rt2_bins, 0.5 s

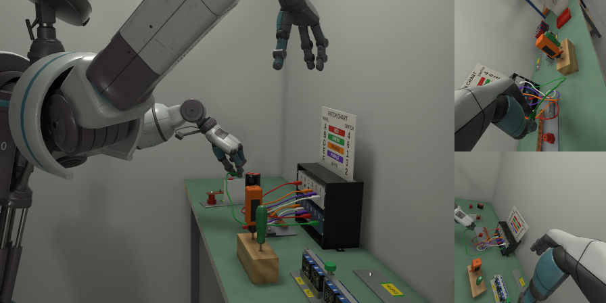R 500 -334 1457, 0 0 -100, 100 0 0, 119, tips 21 -14 152, 30 130 154, 6 130 155. L 752 78 1082, 42 -5 -91, -4 100 -7, 0, tips 22 -45 153, 24 -73 155, 9 -55 79. Base. Camera -442 -1000 1470, 72 67 -19, 69 -73 2

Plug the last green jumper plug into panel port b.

0 128 128 128 128 128 128 0 128 128 128 128 128 128 128 128 128 161 91 139 126 92 70 255 128 128 128 128 128 128 128 128 128 128 128 128
